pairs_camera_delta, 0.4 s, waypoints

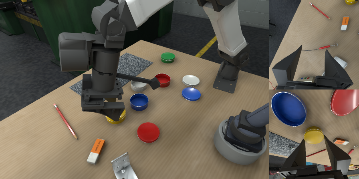R -57 59 462, -22 77 60, 24 64 -73, 62. L -218 133 229, -23 31 92, 89 44 7, 75. Camera 1230, -4 -75 -67

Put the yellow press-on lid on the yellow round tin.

R: position x=+0 y=+3 z=+3 rotation rx=+0.0 ry=-0.2 rz=+0.0 grip=+13
